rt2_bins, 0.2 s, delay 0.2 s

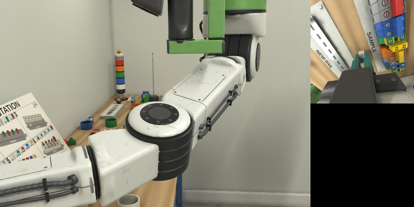R 774 458 40, 0 0 -100, 99 -17 0, 15. Base. Camera 411 796 459, 13 -96 -23, -99 -13 -3

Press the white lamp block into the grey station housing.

0 122 97 145 129 127 113 255 128 128 128
